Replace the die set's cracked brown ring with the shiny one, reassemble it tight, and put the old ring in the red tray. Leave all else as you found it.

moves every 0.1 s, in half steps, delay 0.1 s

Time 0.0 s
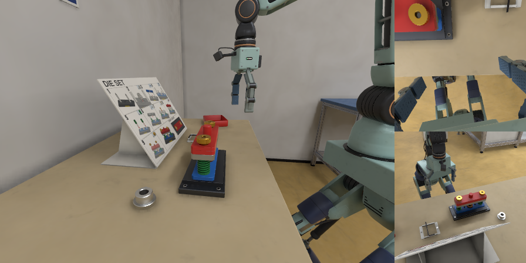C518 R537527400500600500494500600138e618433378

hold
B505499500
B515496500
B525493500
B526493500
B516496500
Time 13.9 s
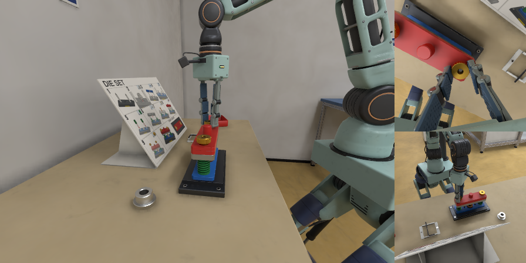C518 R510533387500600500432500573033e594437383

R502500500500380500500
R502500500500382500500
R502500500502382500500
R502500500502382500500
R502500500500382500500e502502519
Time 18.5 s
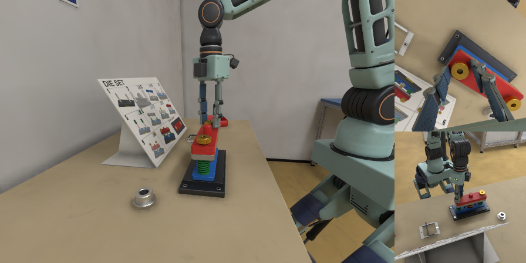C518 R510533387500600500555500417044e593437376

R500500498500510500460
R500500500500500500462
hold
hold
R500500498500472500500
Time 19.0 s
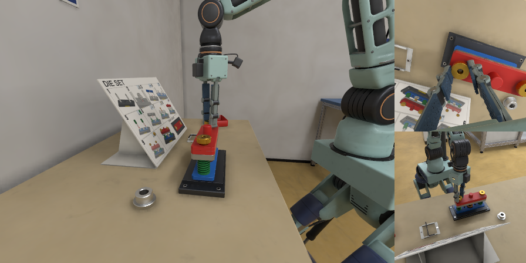C518 R510533387500600500538500407032e593437375

R500500498500424500500
R500500498500392500500
R500500498500384498500
R500500498500382498500
R502500498500380500500
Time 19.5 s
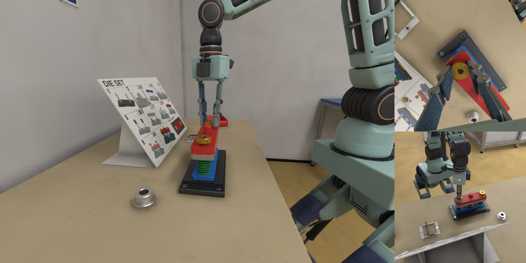C518 R510533387500600500589500454032e593437377

R502500498500380500500
R502498498500382498500
R502498498500382498500
R502498498500382500500
R502498498500380498500
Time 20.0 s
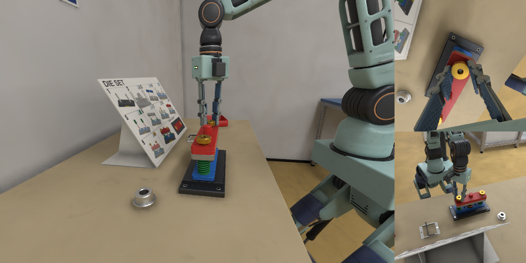C518 R510533387500600500587500550032e593437379

R502498498502380498500
R502498498502382500500
R502498498502380498500
R502498498502380498500
R502498498502380500500
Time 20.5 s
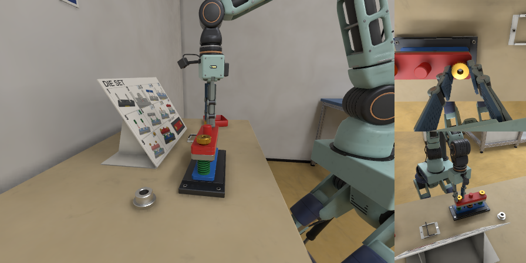C518 R510533387500600500481500598032e594437382

R502498498502384500500
R502498498502382500500
R502498498502380500500
R502498498502380500500
R502498500500382500500
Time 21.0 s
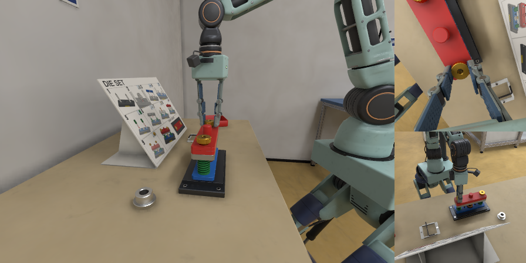C518 R510533387500600500407500536032e594437385

R502498500500380500500
R502498498500382500500e504502519
R502498498500382500500
R500498498500408500500
R500498498500454500500
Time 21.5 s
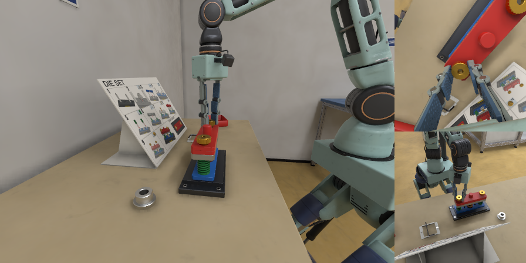C518 R510533387500600500435500424032e594438389

hold
hold
R500498498500502500512
hold
hold
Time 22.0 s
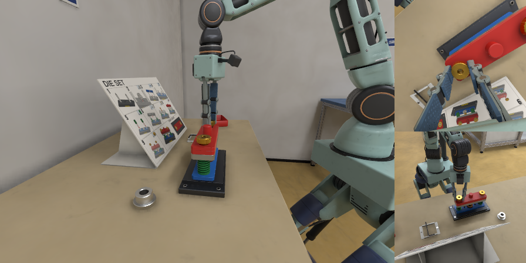C518 R510533387500600500452500412033e594438389

R500500502
R500502502500508500500
R500502500500550500500
R500500500500594500500
R500498500500614500500
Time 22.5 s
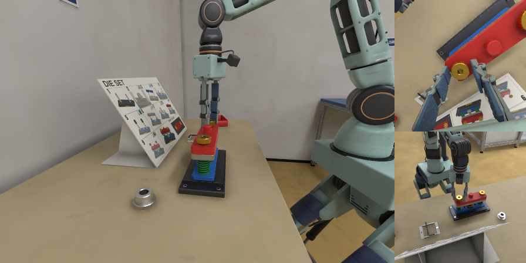C518 R510533386500600500438500422044e594438389

R500500500500618500500
R500500500500620500500
R500500500500620500500
R500500500500618500500
R500500500500618500500
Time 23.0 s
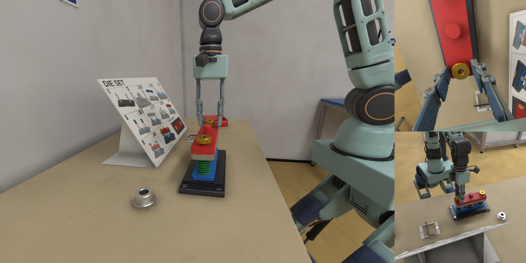C518 R510533387500600500402500520044e594437385

R500500500500618500500
R500500500500620500500
R500500500500618500500
R500500500500618500500
R500500500500618500500
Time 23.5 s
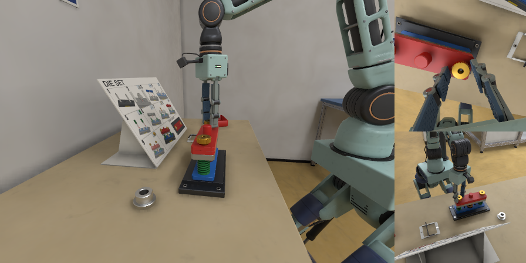C518 R510533386500600500476500597044e593437382

R500500500500618500500
R500500500500618500500
R500500500500618500500
R500500500500620500500
R500500500500618502500
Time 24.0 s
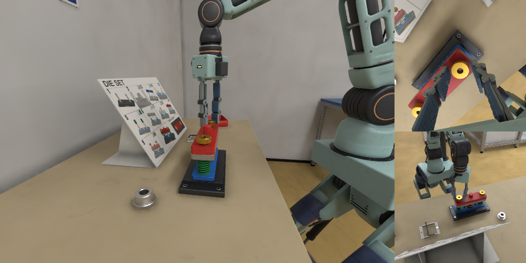C518 R510533386500600500576500565044e593437379

R500500500500618502500
R502500500500618500500
R500500500500618500500
R500500500500610500460
R500500500500570500460
